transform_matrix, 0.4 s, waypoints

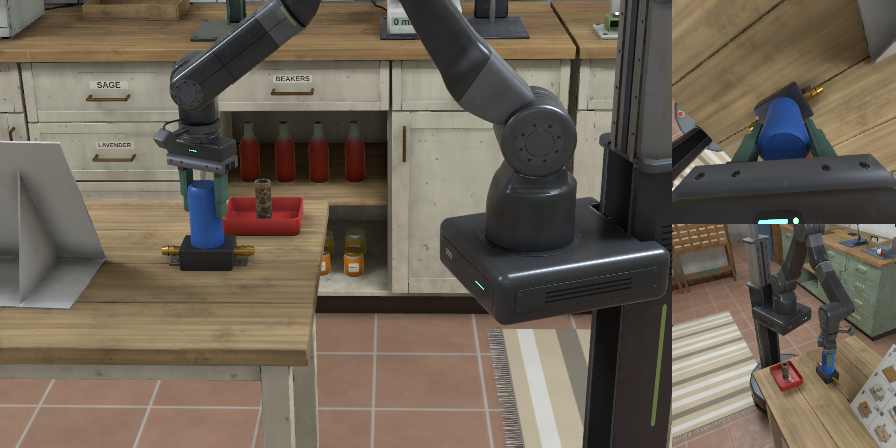R 562 -213 105, 0 0 -100, 70 -72 0, 55. Camera 853 1530 798, -26 -88 -38, -96 29 -2
matrix: 0.716 0.698 0.001 0.562 0.698 -0.716 0.000 -0.213 0.000 0.001 -1.000 0.105; gripper: 0.055

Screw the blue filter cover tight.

matrix: 0.900 0.436 0.004 0.562 0.436 -0.900 0.002 -0.213 0.005 0.000 -1.000 0.106; gripper: 0.044
